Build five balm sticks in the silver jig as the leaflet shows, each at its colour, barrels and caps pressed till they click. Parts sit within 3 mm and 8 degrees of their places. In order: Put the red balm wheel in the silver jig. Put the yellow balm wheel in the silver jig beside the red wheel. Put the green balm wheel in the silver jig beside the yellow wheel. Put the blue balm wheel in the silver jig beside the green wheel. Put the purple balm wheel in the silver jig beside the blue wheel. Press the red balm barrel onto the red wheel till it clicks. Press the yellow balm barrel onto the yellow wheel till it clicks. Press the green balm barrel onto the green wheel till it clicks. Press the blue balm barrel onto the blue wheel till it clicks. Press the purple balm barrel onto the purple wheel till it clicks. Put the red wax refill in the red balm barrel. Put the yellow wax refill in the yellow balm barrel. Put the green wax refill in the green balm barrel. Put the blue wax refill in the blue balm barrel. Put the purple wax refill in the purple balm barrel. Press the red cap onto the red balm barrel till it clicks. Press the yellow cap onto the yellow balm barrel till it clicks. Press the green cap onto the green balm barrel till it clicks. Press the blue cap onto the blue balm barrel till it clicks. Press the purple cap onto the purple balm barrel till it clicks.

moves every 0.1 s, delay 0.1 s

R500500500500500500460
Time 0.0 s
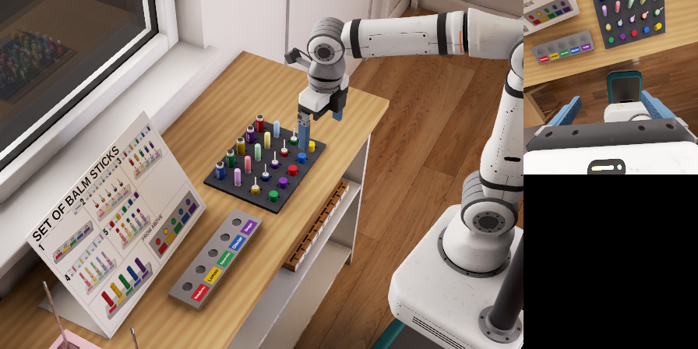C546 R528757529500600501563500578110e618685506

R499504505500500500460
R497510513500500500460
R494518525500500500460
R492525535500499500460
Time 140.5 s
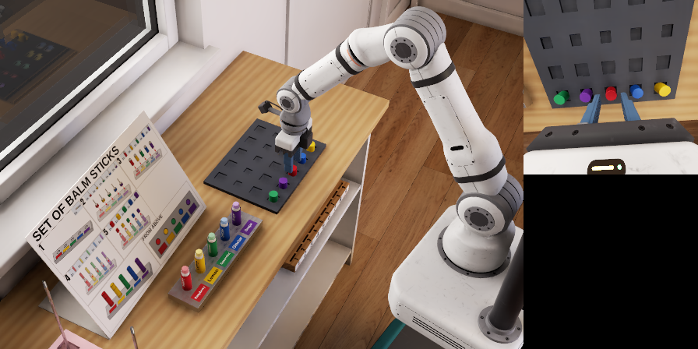C546 R517828576500600501549499587036e571704538

R501514501
R501510500
R501505499
R500502500
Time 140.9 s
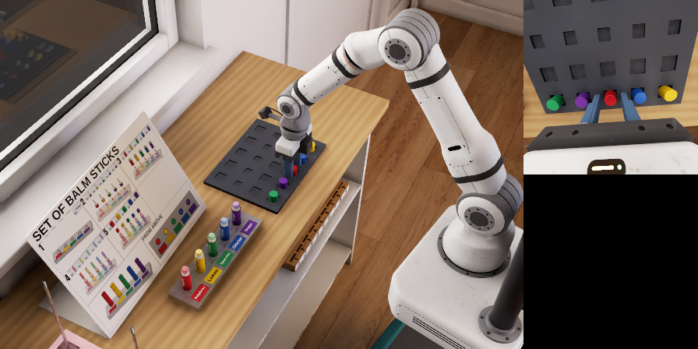C546 R517833576500600500549499587036e569706540

hold
R500500500
R500500500500500500464
hold
hold
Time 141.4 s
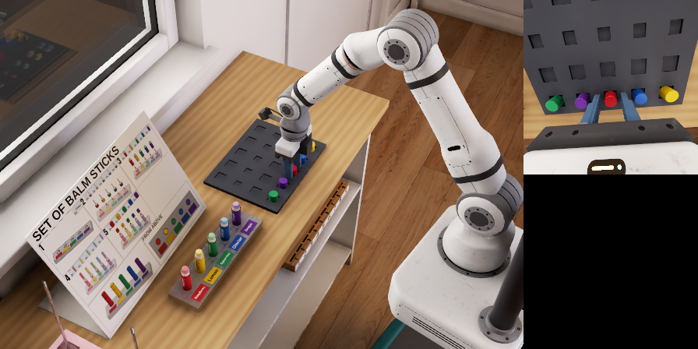C546 R517833576501600500549499587032e569706540

hold
hold
hold
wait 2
R499490499
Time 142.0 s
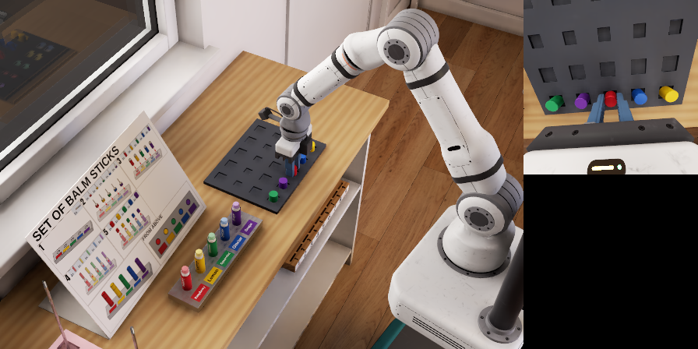C546 R517833576501600500549499587021e569706540

R497480496
R490472485
R481471473
R474474463
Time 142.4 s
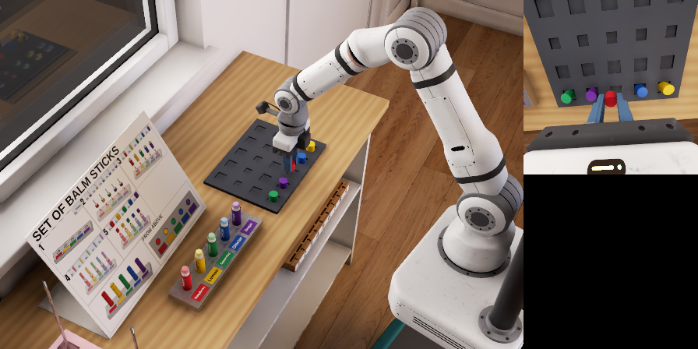C546 R514825572500600501549499587021e571703537

R471479458
R470484456
R469486455
R469488455
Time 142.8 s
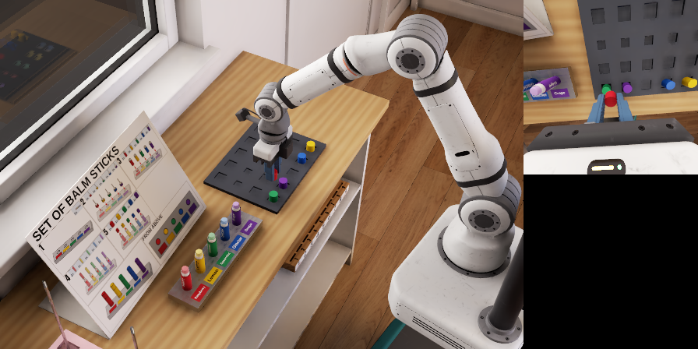C546 R502816554501600501549499587021e570701527

R469488455
R468488455
R468488455
R469489455
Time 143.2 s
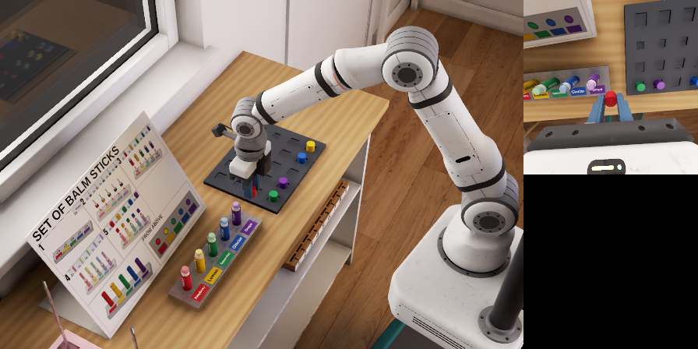C546 R489811535501600501549499587021e566702519

R469489455
R469488456
R469488456
R468488455
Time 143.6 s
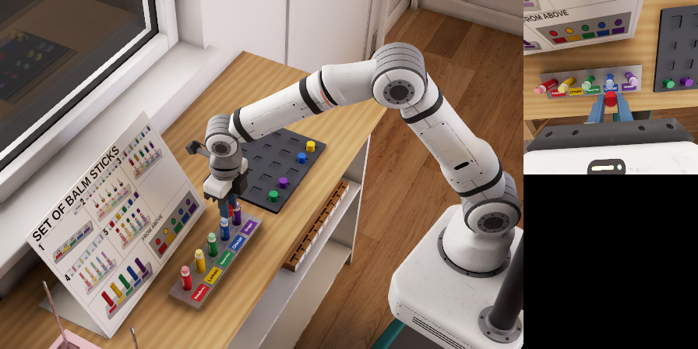C546 R476806516501600501549499587021e560705511

R468489455
R468491455
R469494455
R471501458
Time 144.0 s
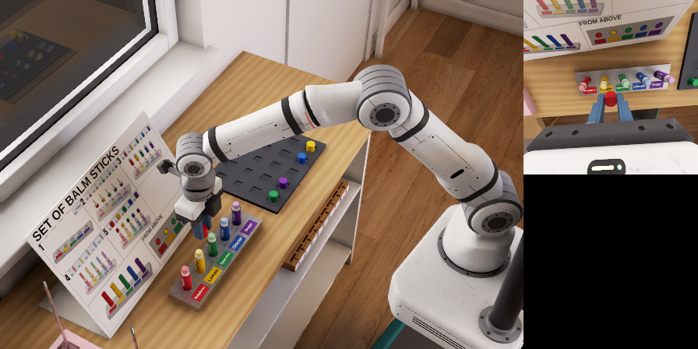C546 R465802499501600501549499587021e552711503

R476509465
R485518479
R494523492
R499519499
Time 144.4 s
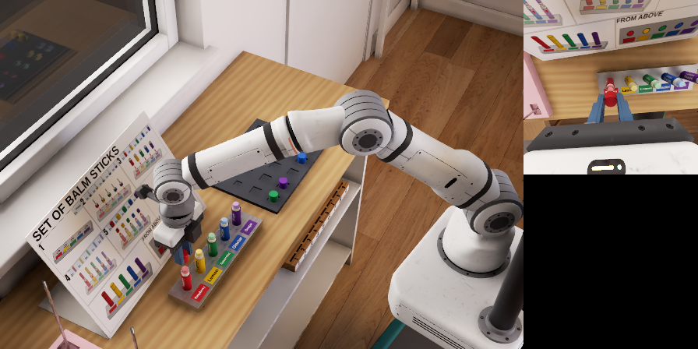C546 R455807484501600501549499587021e543720496

R500512500
R501505500
hold
hold
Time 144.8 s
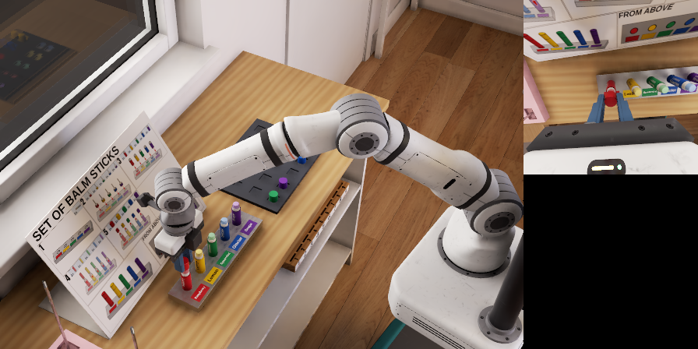C546 R455812484500600500549500587021e542722496

hold
R500506500
R500512500
R501515500
R501514501
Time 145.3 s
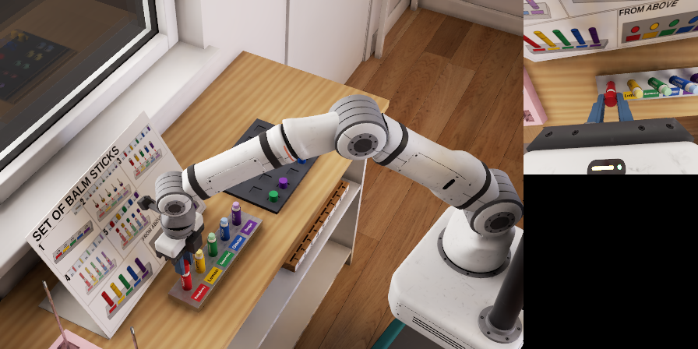C546 R455815484500600500549500587021e541723496

R500512500
R500510500
R500509500
hold
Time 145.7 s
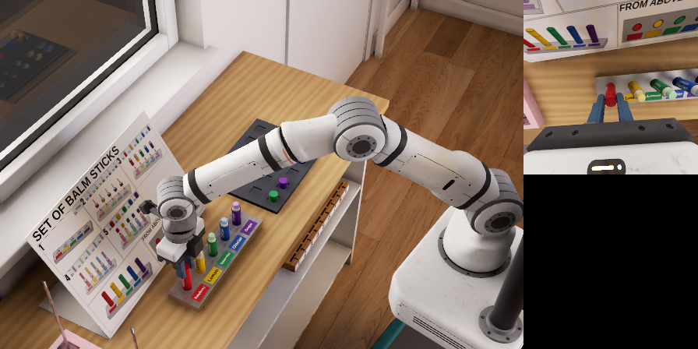C546 R455817484500600500549500587021e540724496

R500505500
R500502500
R500501500
hold
hold
R500500500
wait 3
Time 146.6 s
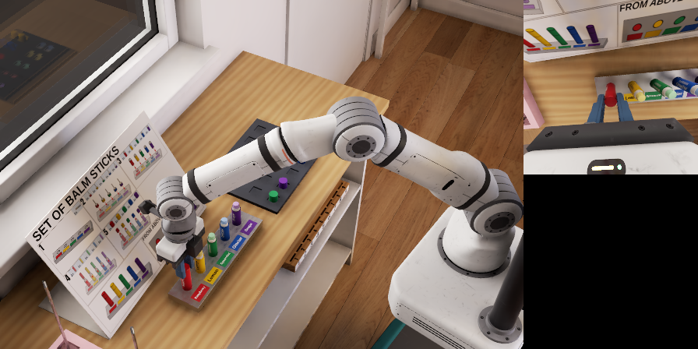C546 R455817484500600500549500587021e541724496

R500500500500500500512
hold
hold
hold
hold
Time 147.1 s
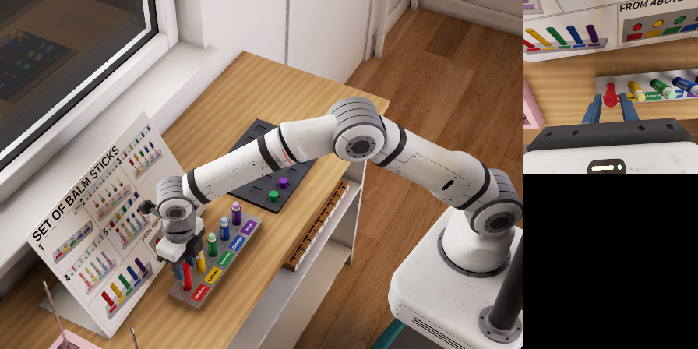C546 R455817484500600500549500587033e541724496

hold
R500490500500500500503
R500479501
R502464503
R506458508
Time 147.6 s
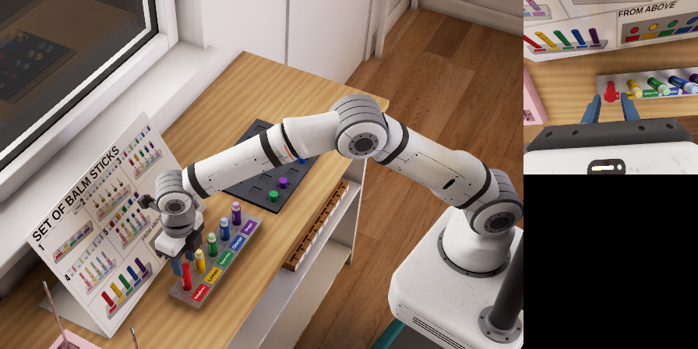C546 R455812484500600500549500587036e542723496

R515463521
R524477535
R529492544
R531502546
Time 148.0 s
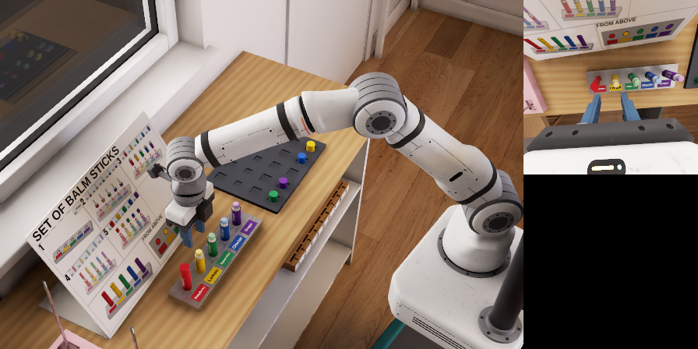C546 R462799495500600500549500587036e550714500

R532507546
R532507547
R531507547
R531507546
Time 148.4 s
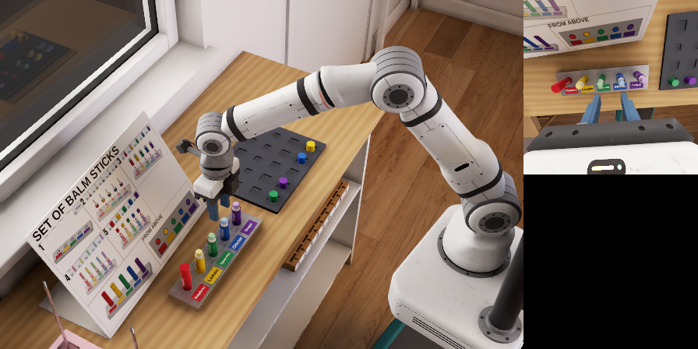C546 R475801515500600500549500587036e559706509

R531507546
R532507546
R532507546
R531507546
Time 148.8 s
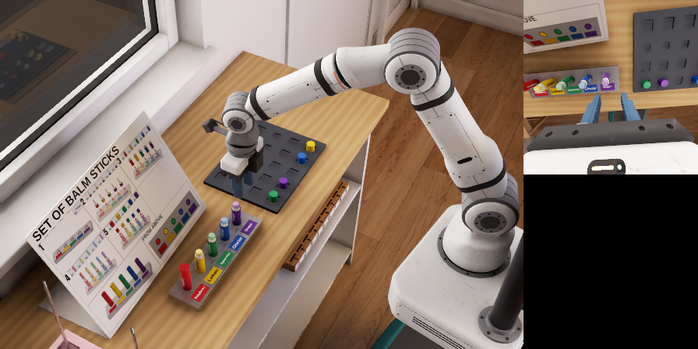C546 R488805534500600500549500587036e566701516

R531507546500500499500
R531508546
R531507547
R531507547
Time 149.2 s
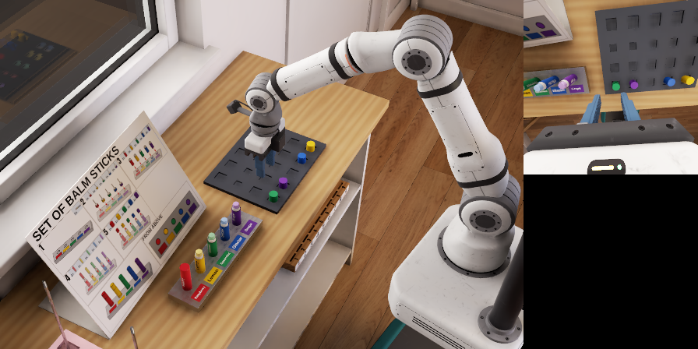C546 R500808554501600500549500587036e572699524

R531507546
R531508546
R531508546
R531508546
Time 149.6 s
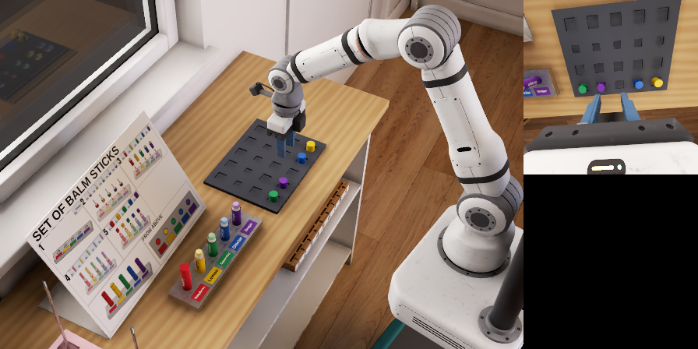C546 R513811574501600500549500587036e577699532

R531509546
R530511544
R525519536
R518526526
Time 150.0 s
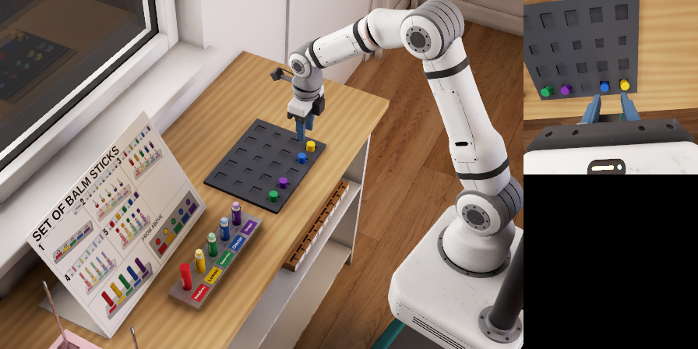C546 R526815593501600500549500587036e580701542

R509527514
R503524505
R500517500
R500509500
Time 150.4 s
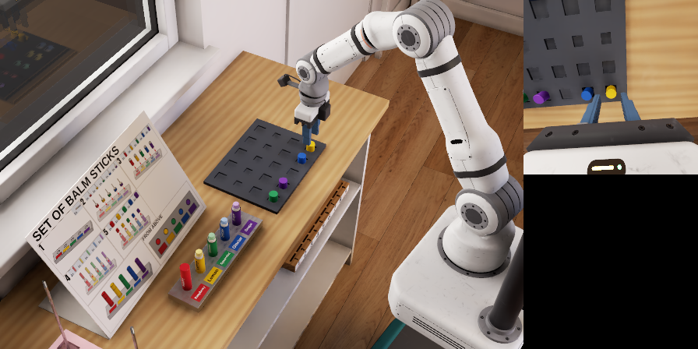C546 R529826599501600500549500587036e578705549

R500504500
R500501500
hold
hold
R501506500
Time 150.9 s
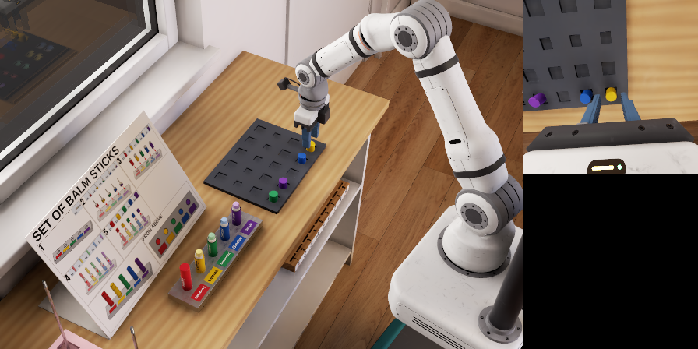C546 R529828599501600500549499587036e577706550

R501512500
R501514500
R501511500
R501506500
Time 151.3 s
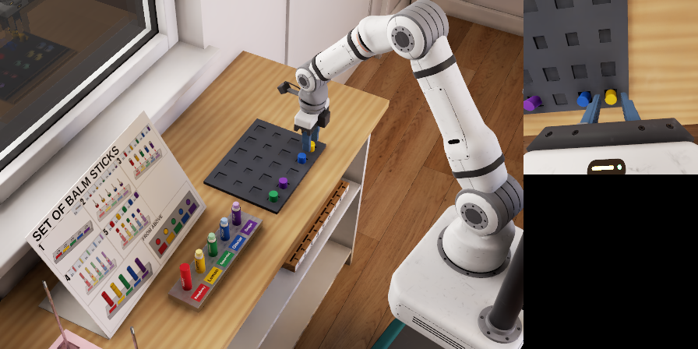C546 R529832599501600500549499587036e575708551

hold
hold
R500499500500500500464
hold
hold
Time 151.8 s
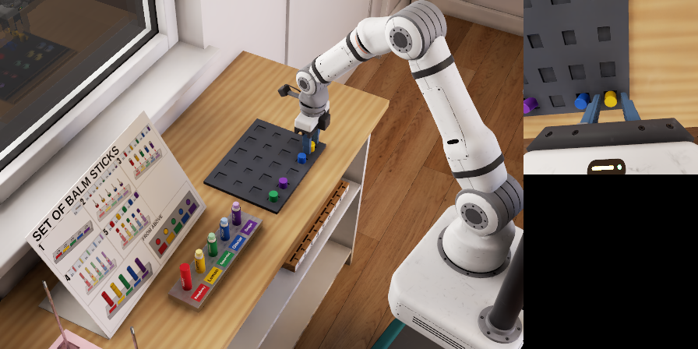C546 R530833599501600500549499587036e575709552

R500500500
hold
hold
hold
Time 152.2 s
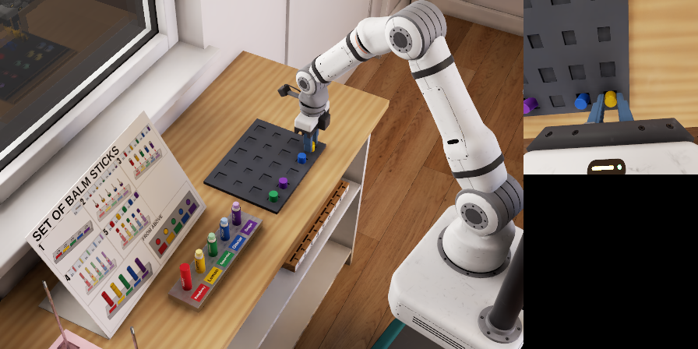C546 R529833599501600500549499587021e575709552

hold
R499490499
R497480496
R490472484
R481471472
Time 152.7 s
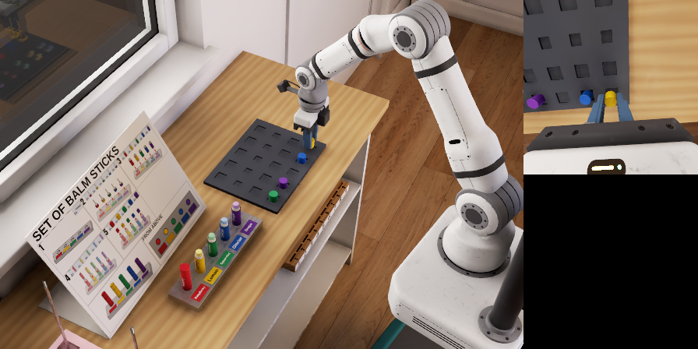C546 R529828597501600500549499587021e576707550

R474475463
R472480458
R470485455
R469487454
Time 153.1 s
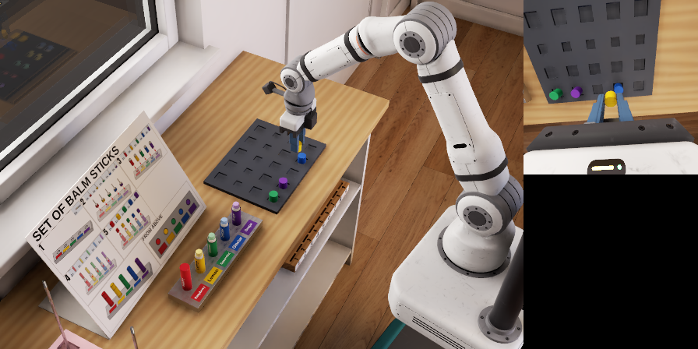C546 R518818581501600501549499587021e576702539

R469489454
R469489455
R469489455
R469489454
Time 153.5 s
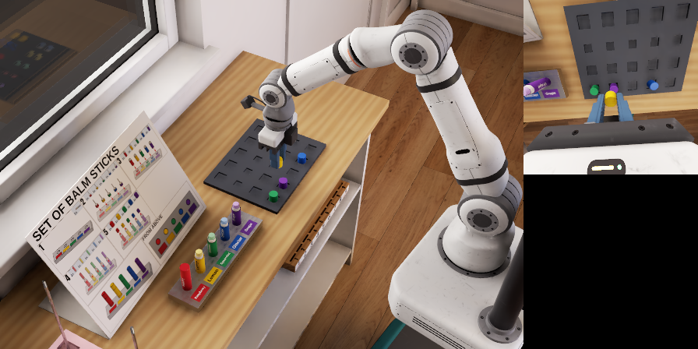C546 R505813562501600501549499587021e573700530

R469489454
R469489455
R469490455
R470490454499500501500
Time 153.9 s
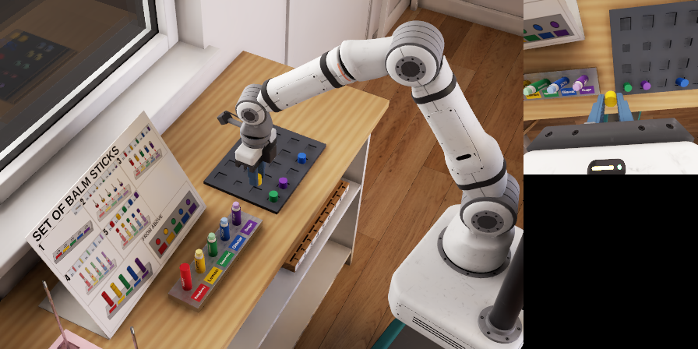C546 R492809542501600500549499587021e568701522

R469489454
R469489455
R469489455
R469490454
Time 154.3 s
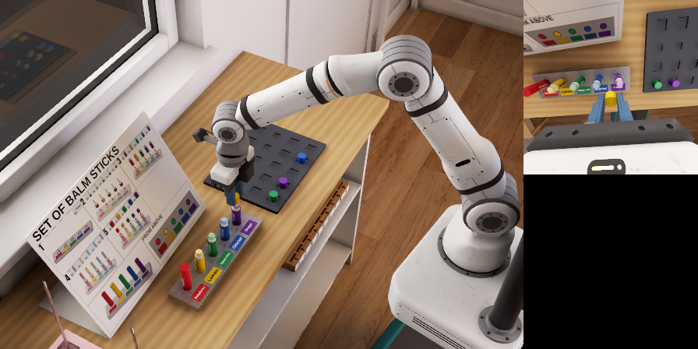C546 R480804523501600500549500587021e563703514

R469491454
R469495455
R471502458
R476510464
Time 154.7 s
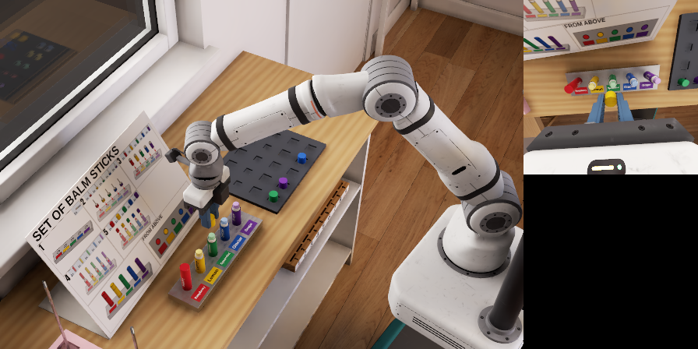C546 R467801503501600500549500587021e555709506

R485519478
R495523492500500501500
R500519500
R500511501
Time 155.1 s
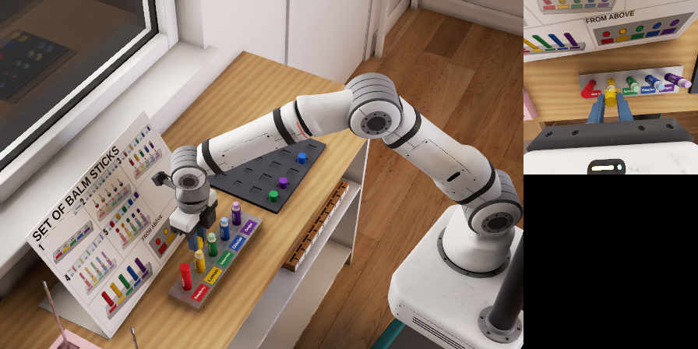C546 R462809495500600500549500587021e548715502

R500505500
hold
hold
R500500500
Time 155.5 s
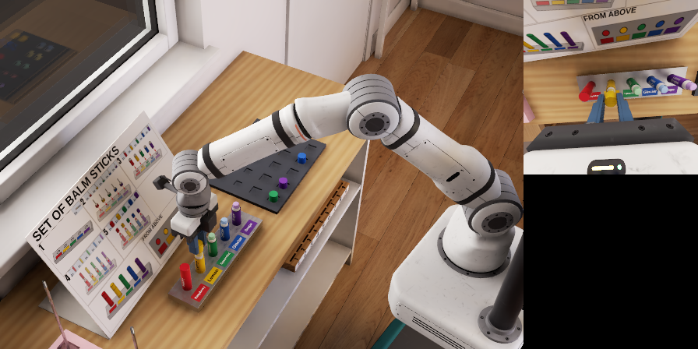C546 R462811495500600500549500587021e547716502

R500501500
R500507500
R501512501
R501515501
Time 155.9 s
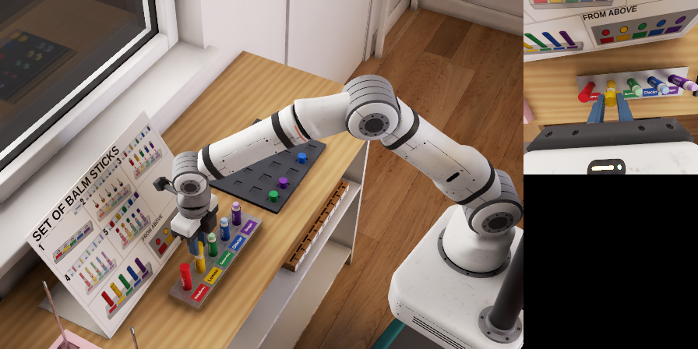C546 R462813495500600500549500587021e547716501

R500513500
R500512500
R500510500
R501510500
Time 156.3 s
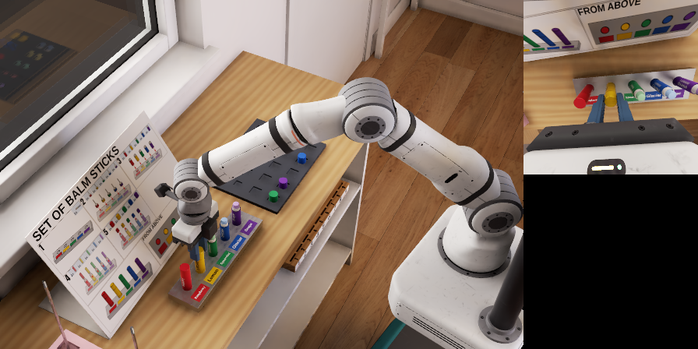C546 R462817496499600500549501587021e545718501

R500508500
R500505500
R500501500
hold
R500501500
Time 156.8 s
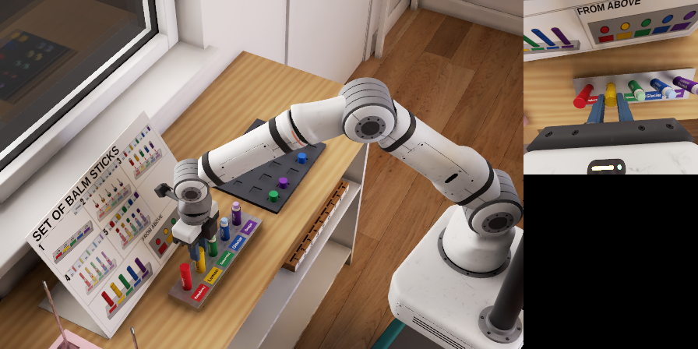C546 R462817496500600500549500587021e545718501

hold
hold
R500501500500500500512
hold
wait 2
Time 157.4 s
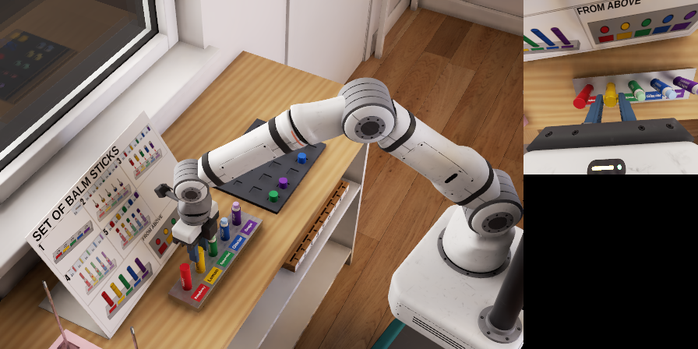C546 R462818496500600500549500587027e545718501

hold
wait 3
R500490500500500500503
R501479501
R502467503
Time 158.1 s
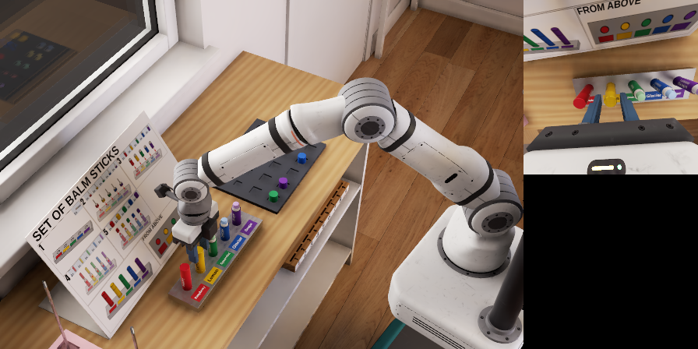C546 R462817496500600500549500587033e546717501

R506461508
R516469521
R526483534500500499500
R531497541
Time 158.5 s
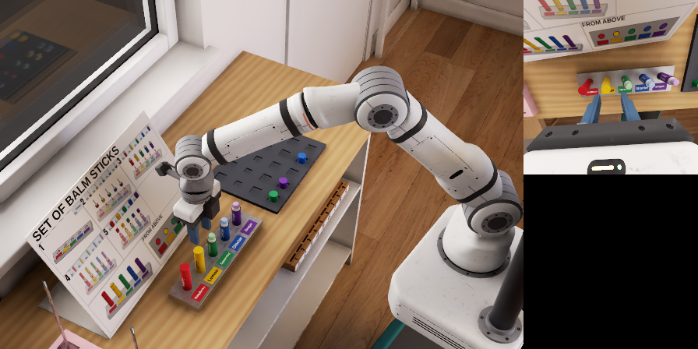C546 R465803500500600500549500587036e552711504

R532505542
R532510541
R531512541
R531513541
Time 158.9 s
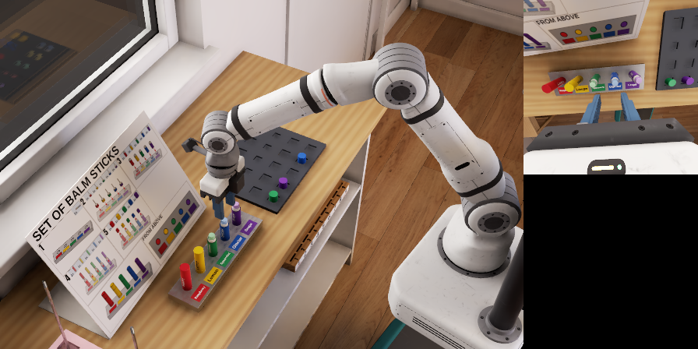C546 R478804517500600500549500587036e561704511

R531514541
R531514541
R531516540500500499500
R530518539
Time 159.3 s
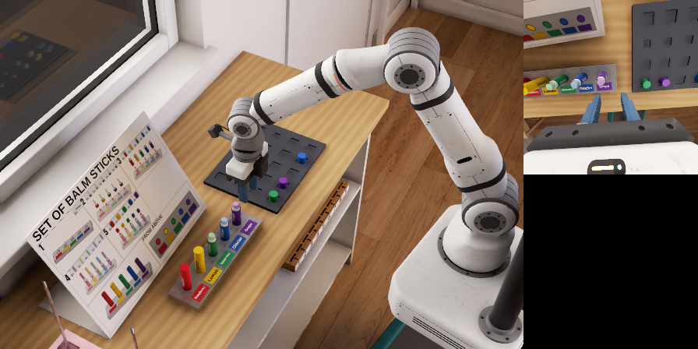C546 R490810535500600500549500587036e567701518

R528520537
R523524530
R517527522
R509526512
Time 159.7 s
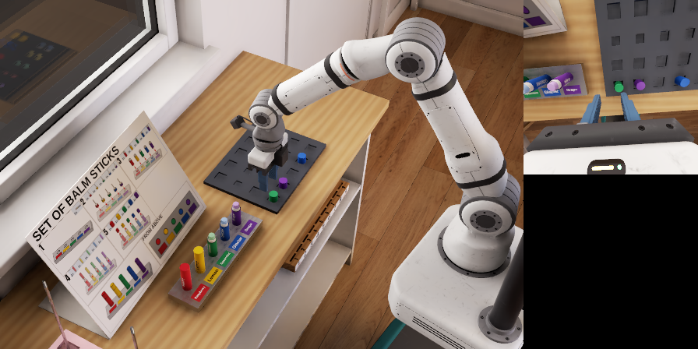C546 R502818550501600499549500587036e569701525

R503522504
R500514500
R500508499
hold
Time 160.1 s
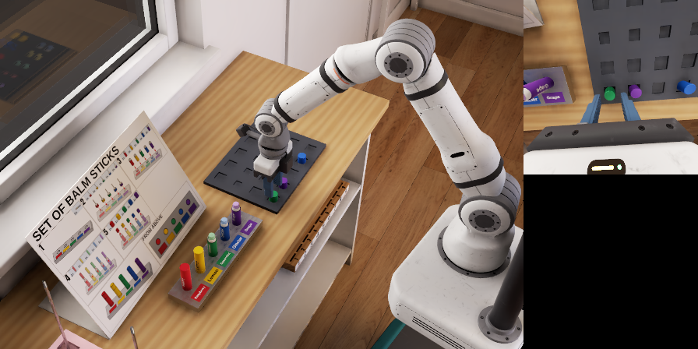C546 R504828554501600499549500587036e565704528

R500501499
hold
R500500500
R500501500
R500506500
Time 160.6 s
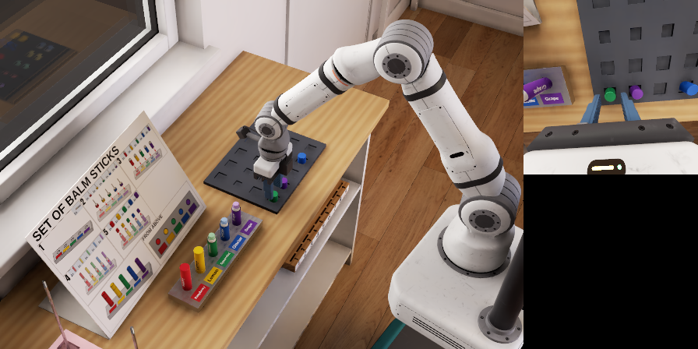C546 R504829553501600500549500587036e565705529

R500511499
R500513498
R500510499
R500505500
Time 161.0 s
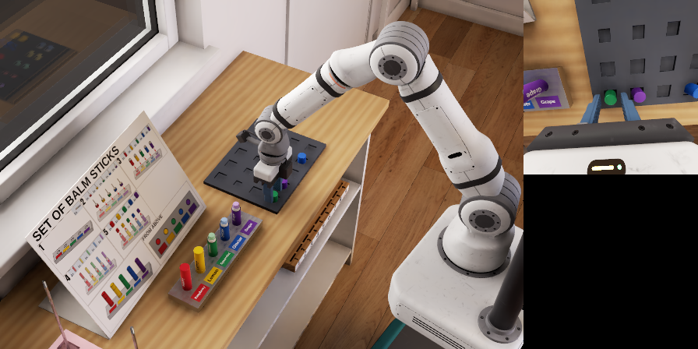C546 R504832553501600499549500587036e563706529

hold
hold
R500500500500500500464
hold
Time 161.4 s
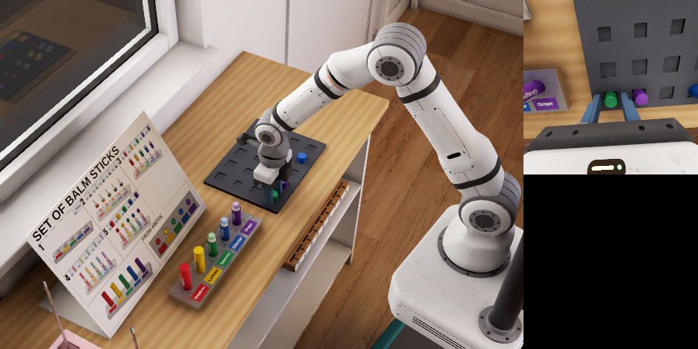C546 R504834553501600500549500587036e562707530

hold
hold
hold
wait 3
R500490499
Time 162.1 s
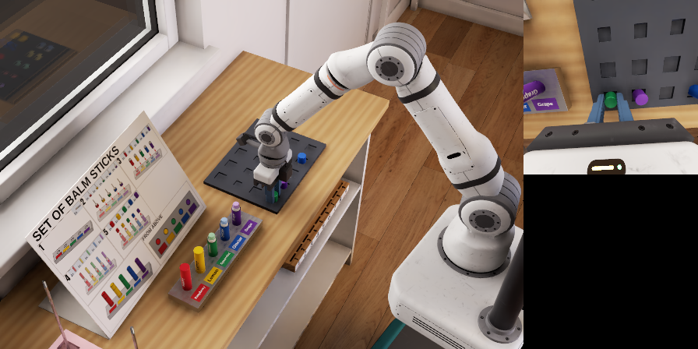C546 R504834553501600500549500587021e562707530

R498480497
R491470489
R484466480
R477466472
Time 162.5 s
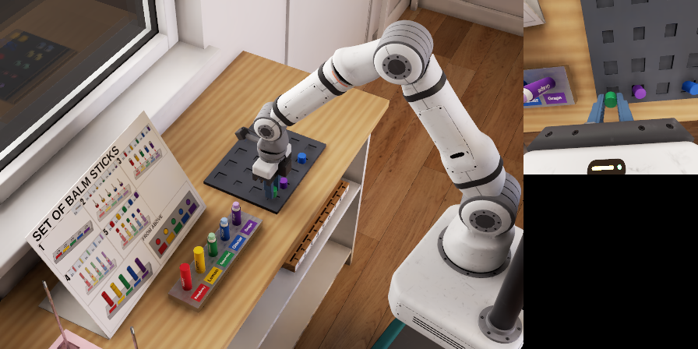C546 R502827551501600500549500587021e565704527

R472470466500500500500
R469475463
R468478462
R468479461
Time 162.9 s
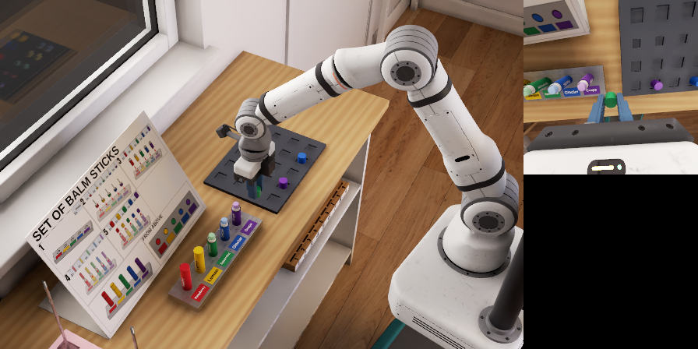C546 R491814537501600500549499587021e565702519

R468480461500500501500
R468482460
R468486460
R470495463
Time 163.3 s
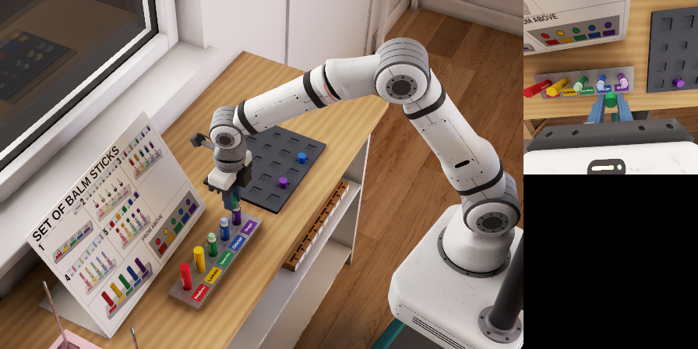C546 R478805521500600501549499587021e561704512

R475504469
R485514482
R494521493
R499519499
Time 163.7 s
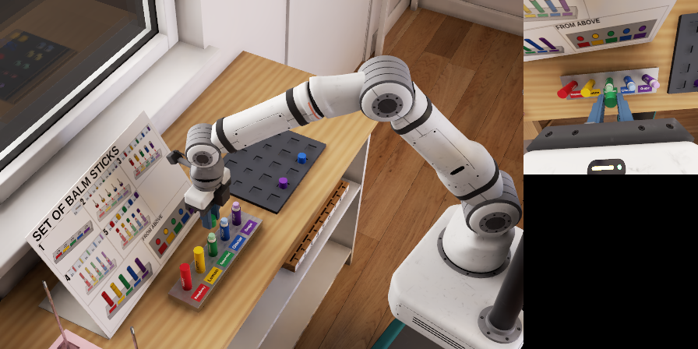C546 R468806508501600501549499587021e553710507

R500511500
R501504501
hold
R500500500
